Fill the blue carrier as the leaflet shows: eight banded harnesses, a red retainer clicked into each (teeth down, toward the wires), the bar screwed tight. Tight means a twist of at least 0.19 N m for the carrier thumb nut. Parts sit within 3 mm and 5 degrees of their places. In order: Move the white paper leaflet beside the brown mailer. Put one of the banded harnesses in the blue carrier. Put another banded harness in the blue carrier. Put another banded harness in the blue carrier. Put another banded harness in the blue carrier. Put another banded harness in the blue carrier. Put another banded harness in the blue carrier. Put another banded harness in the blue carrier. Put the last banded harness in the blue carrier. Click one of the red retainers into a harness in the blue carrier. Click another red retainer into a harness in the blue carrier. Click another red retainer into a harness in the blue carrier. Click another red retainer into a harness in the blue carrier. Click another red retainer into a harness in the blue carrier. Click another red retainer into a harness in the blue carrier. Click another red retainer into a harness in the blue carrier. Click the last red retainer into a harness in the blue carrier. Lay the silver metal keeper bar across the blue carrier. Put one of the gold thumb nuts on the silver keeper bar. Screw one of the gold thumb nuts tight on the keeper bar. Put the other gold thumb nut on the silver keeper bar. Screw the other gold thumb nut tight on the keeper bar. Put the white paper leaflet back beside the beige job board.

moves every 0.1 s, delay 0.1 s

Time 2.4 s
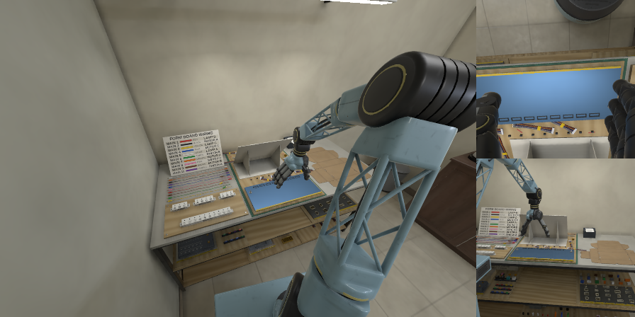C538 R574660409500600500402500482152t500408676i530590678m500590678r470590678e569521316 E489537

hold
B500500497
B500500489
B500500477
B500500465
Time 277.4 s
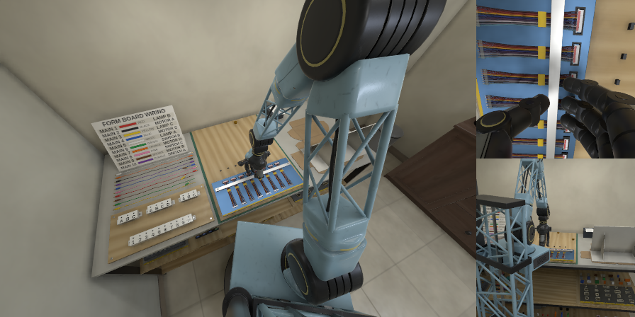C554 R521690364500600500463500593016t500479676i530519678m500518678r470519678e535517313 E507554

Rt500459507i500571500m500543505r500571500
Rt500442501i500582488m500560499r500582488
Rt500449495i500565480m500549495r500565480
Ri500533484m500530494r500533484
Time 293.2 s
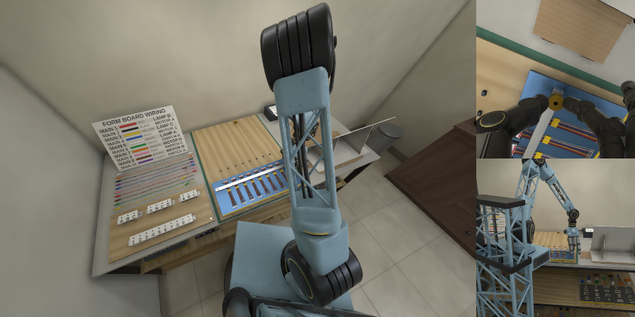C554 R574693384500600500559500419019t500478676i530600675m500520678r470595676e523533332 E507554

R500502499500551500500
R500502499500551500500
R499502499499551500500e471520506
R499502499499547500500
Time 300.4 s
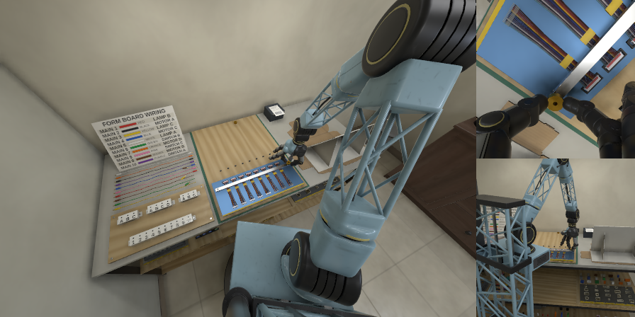C554 R573694384500600500421500562019t500477676i530605673m500520678r470602673e568525324 E507554

R499500499500559500500
R499500499500559500500
R498500499500559500500
R498500499499559501500
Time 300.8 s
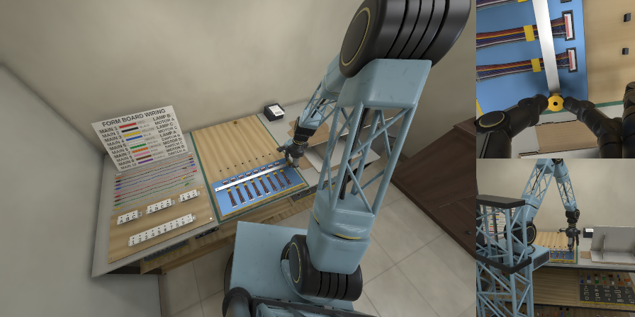C554 R573694384500600500493500600019t500478676i530605672m500520678r470599675e558525326 E507554

R498500499499559500500
R498500500500559500500
R498500500500559500500e468505505
R499500499500558500500
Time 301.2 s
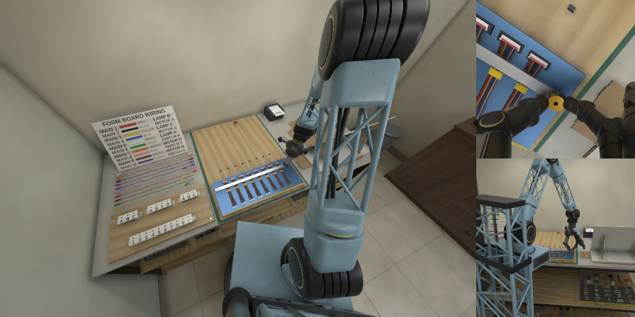C554 R573694383500600500569500572019t500478676i530605672m500521678r470599675e548526328 E507554

R498500500499557500500
R499500500499557500500
R499501500500557501500
R499501500500556500500
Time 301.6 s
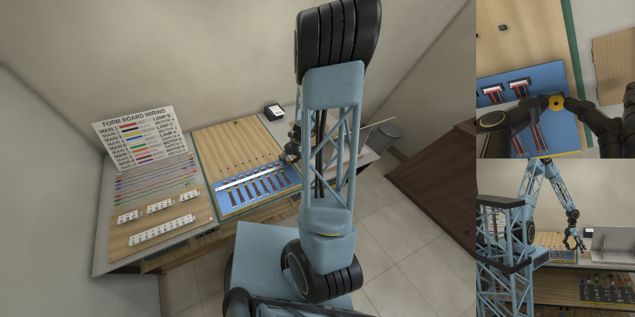C554 R573694383500600500600500500019t500478676i530605672m500521678r470599675e535529330 E507554

R499500499500554500500
R499501500499553500500
R499501499499552500500
R499501499499552500500t500509497i500502498m500484494r500499500
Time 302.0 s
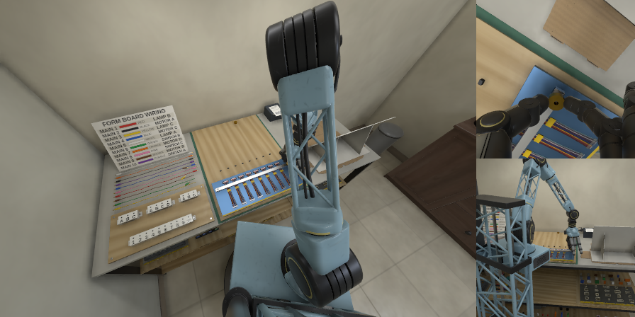C554 R573694383500600500571500430019t500478676i530606672m500521678r470599675e525533332 E507554

R499500499500552500500e471515505
R500501499500551500500
R499501499500550500500r500497501
R499501499500550500500
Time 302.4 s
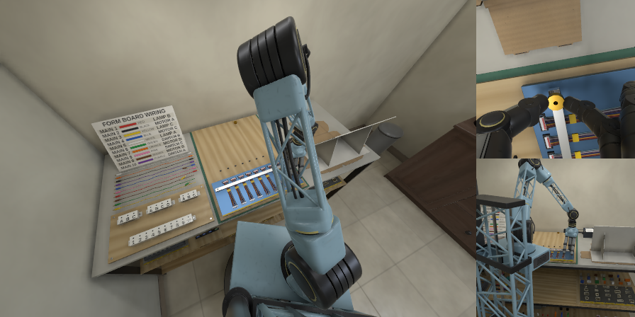C554 R573694384500600500507500400019t500478676i530602674m500520678r470598675e513539334 E507554

R500501499500546500500
R499501499499539500500e479516504
R499501499499527501500
R499501499500513501500
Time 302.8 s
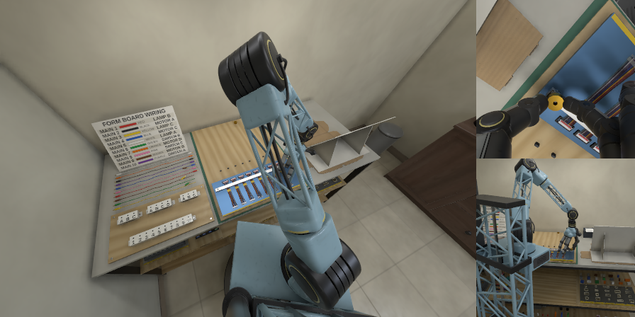C554 R573694384500600501446501416019t500478676i530602674m500520678r470595676e504544336 E507554

R500500499500504500500
hold
R499501499
Rt500508497i500506497m500489496r500499500
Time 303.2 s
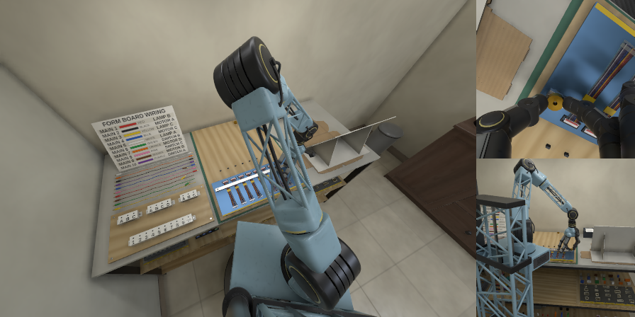C554 R573694384500600500435501424019t500477676i530602674m500520678r470595676e502546336 E507554

R499501499500497500500t500503499i500502499m500496499
R499501499500495500500t500499500i500499500m500501500r500501500
R500500499500488500500r500501500
R500500499500481500500i500498501m500501500
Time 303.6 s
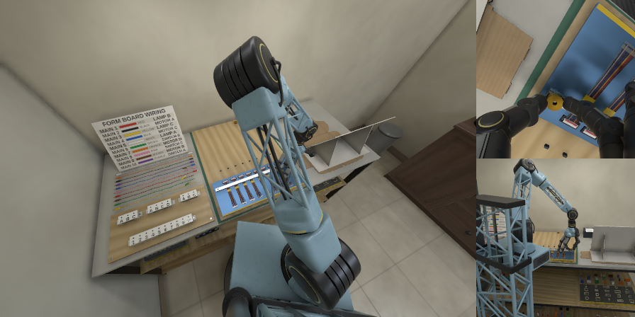C554 R573694384500600501438501422021t500476676i530603673m500520678r470595676e503545336 E507554

R500500500500469500500t500499500i500497502m500501500e514491499
R500500500500458500500t500498500i500501500m500503500r500505497
R500500500500451500500t500497500i500502499m500504500
R500500499500450500500i500505497m500503500r500504498
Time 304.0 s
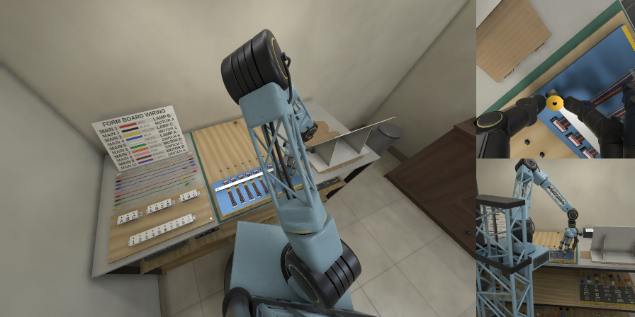C554 R573694384500600500473500404025t500474676i530601675m500522678r470597675e508542335 E507554

R500499500500449500500i500510493r500511494
R500499500500448500500i500516489m500501500r500517490
R500499500500447500500i500512492r500518488
R500499500500447500500i500515488r500513490
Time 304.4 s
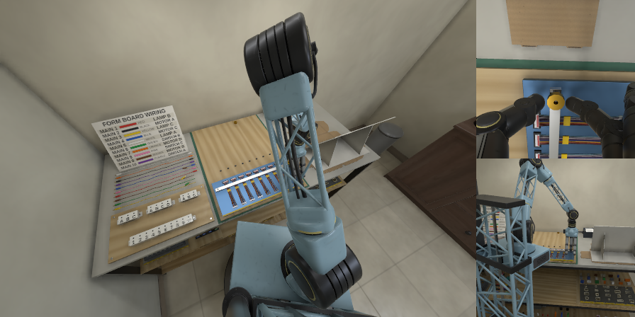C554 R573694383500600500543500410030t500472676i530609670m500525678r470609669e519535333 E507554

R500499500500447500500i500509492r500508493e526489495
R501499500500446501500i500507494r500505496
R501500500500445501500i500504497
R501500500501444500500r500501499
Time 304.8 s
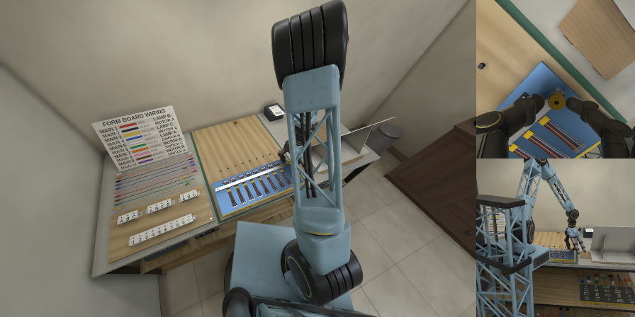C554 R573694383500600499593500464030t500472676i530622659m500525678r470623658e530531332 E507554

R500500500501444500500
R499499499500445500500i500501499
R500500500500445500500
R500500500500444500500
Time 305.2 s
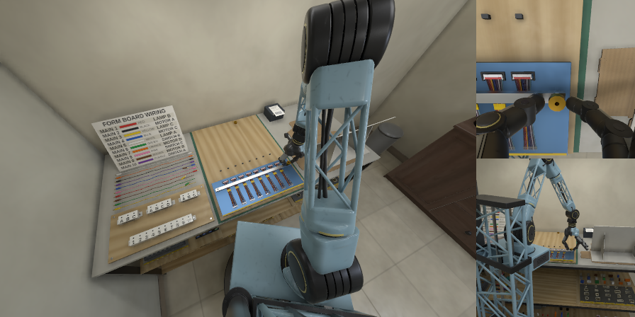C554 R573694383500600500591500540030t500472676i530623659m500525678r470624657e541527329 E507554

R501499500500444500500
R501499500500445500500e523497495
R500500500500445501500
R500500500500445500500
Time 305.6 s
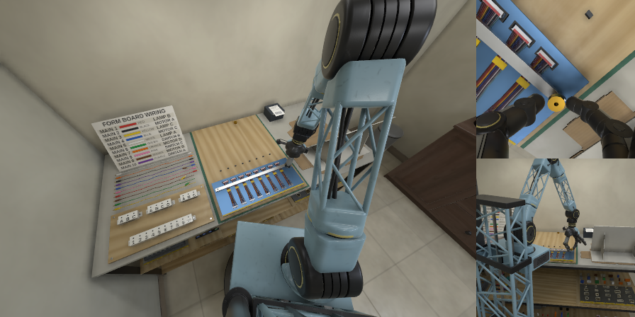C554 R573694383501600500536500593030t500472676i530623659m500525678r470624657e551525327 E507554

R501500500500444500500
R500499500500444500500
R500499500500445500500
R500500500500445500500
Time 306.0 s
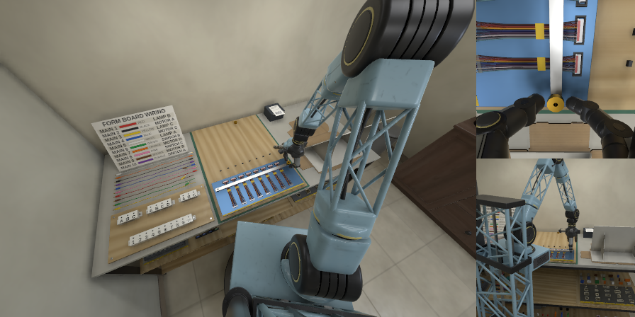C554 R573694383501600500459501591030t500472676i530623659m500525678r470624657e562525326 E507554

R500500499500445500500
R501500500500444501500
R501500500500444501500
R501500500500445500500
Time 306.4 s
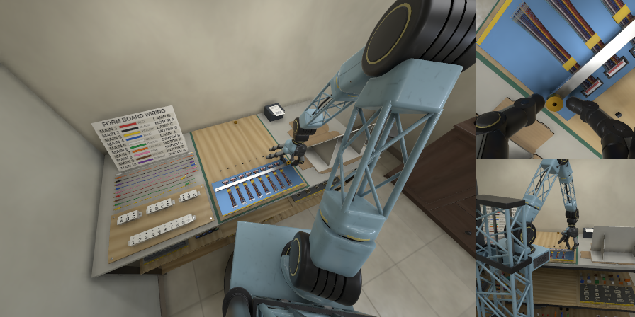C554 R573694383500600500407500536030t500472676i530623659m500525678r470624657e572525324 E507554

R500500500500445500500e522503496
R500500500500445500500
R500500500500444500500
R500500500500444500500
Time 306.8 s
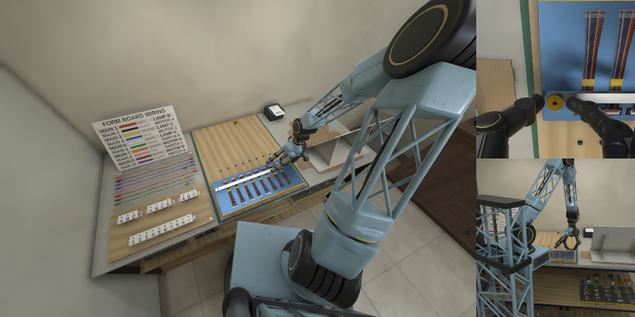C554 R573694383500600500409500459030t500472676i530623659m500525678r470624657e582526322 E507554

R500500500500445500500
R500500500500445500500
R500500500500448500500
R500500499500459500500
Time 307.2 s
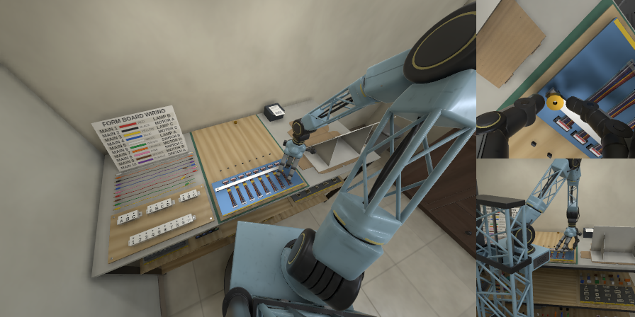C554 R573694383500600500464500407030t500472676i530623659m500525678r470624657e593529320 E507554

R500500500500472501500
R500500500500485501500
hold
R499500500500499500500
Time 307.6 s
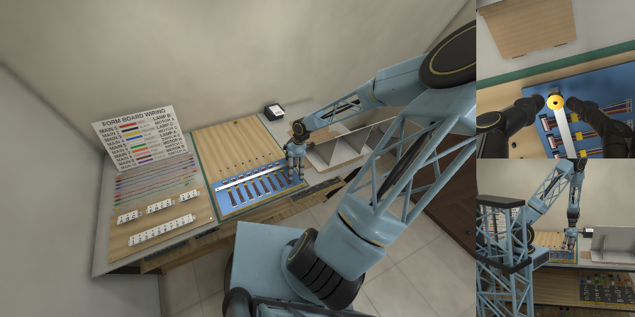C554 R573694383500600500508500400030t500472676i530623659m500525678r470624657e600532319 E507554

R500500500
hold
hold
R499500500500502500500t500502499
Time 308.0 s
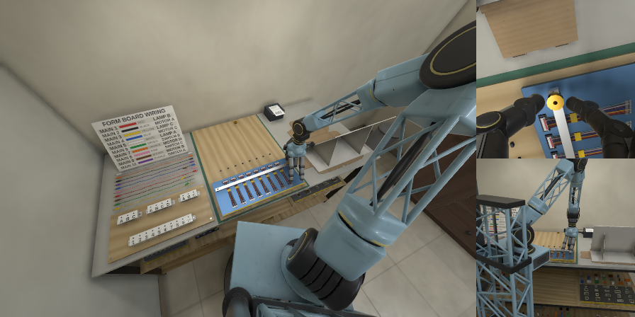C554 R573694383500600500509500400030t500472676i530623659m500525678r470624657e600532319 E507554

R500500500500505500500t500505499m500496500
R500500500500512500500t500506500
R500500500500521500500m500496500
R499500500500535500500t500499500m500496500
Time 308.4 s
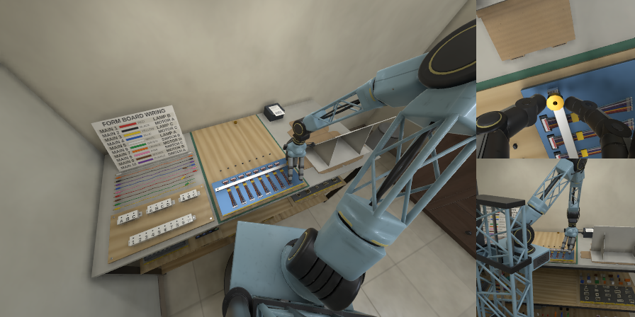C554 R573694383500600500502500400024t500475676i530623659m500523678r470624657e599531319 E507554

R500500500500548500500t500502499m500497499
R500500500500555500500t500506498i500499501m500492497r500496504
R500500500500556500500t500510497i500495504m500487495r500493506
R500499500500557500500t500510497i500491507r500493506
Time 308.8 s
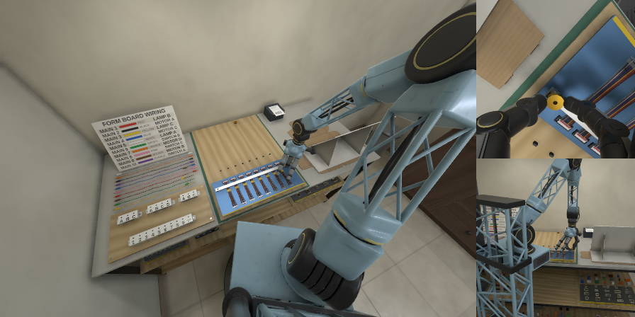C554 R573694384500600500445500417022t500476676i530623659m500521678r470624658e590529321 E507554

R500499499500558500500t500510497i500492506m500487496r500492506
R500500499500559500500i500492506r500492506
R500500499499559500500i500492505r500492506
R499500499499559500500i500492505r500492505e469496506
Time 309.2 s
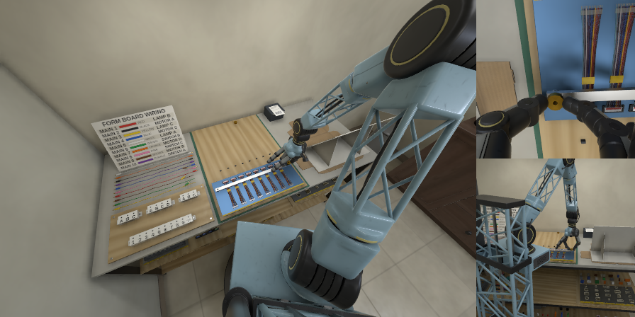C554 R573694384500600501401500483019t500477676i530613666m500520677r470614666e579526322 E507554

R499500499499559500500i500492505r500492505
R499499499500559500500i500492505r500493504
R499500499500559500500i500493504r500493504
R499500499500559500500
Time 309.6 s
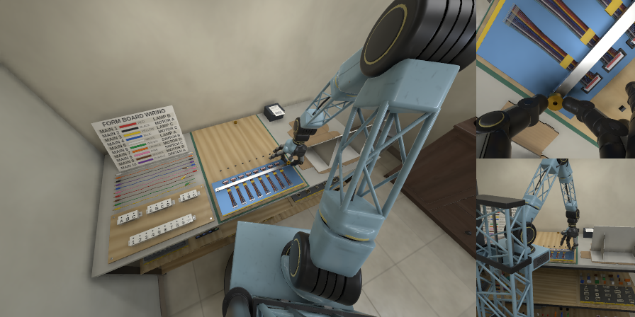C554 R573694384500600500421500562019t500477676i530603673m500519678r470605672e568525324 E507554

R499500499499559500500
R499500499499559500500i500498500r500497501
R498500499499559500500
R498500499500559500500i500498501m500487495r500497501
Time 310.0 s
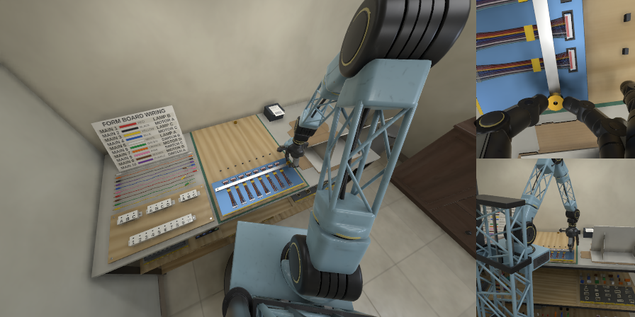C554 R573694384500600500493500600019t500478676i530598675m500520678r470599675e558525326 E507554

R498500500500559500500i500497501r500497501
R498500500500559500500
R498500500499559500500e469506506
R499500500499558500500
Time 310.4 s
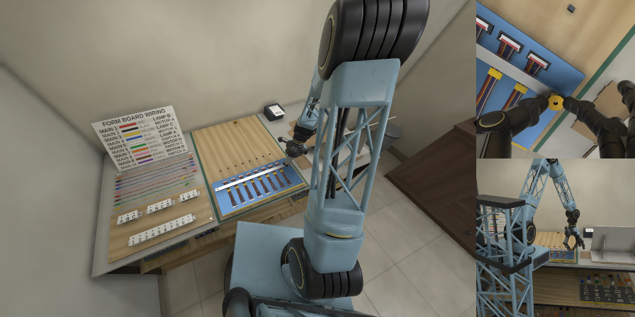C554 R573694384500600500569500572019t500478676i530595676m500520678r470595676e547526328 E507554

R499501500500557500500
R499500500500557500500
R499500500500557500500
R499501500500556500500e469511506
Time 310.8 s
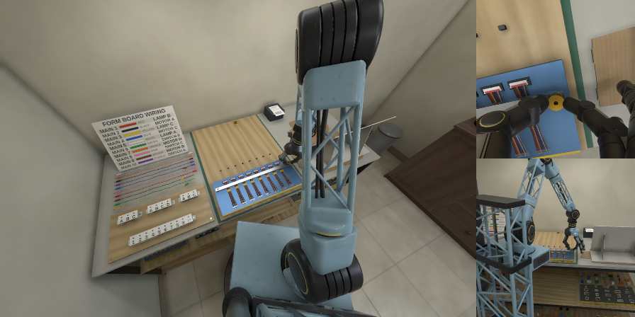C554 R573694384500600500600500499019t500478676i530594676m500520678r470595676e536529330 E507554

R499501500500554500500
R499501500499553500500
R499500500499552500500
R499501499500552500500
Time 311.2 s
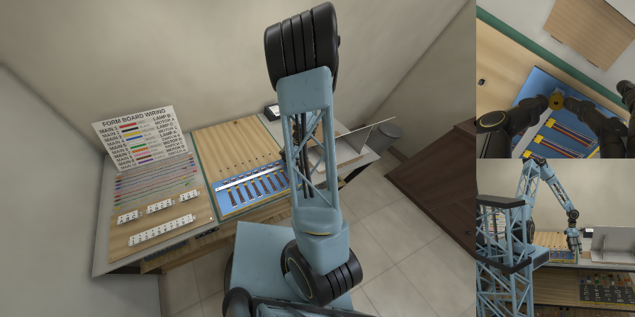C554 R573694384500600500571500430019t500478676i530594676m500521678r470595676e524533332 E507554

R500501499500551500500
R500501499500551500500
R499501499499551500500e471518506
R499500499499550500500
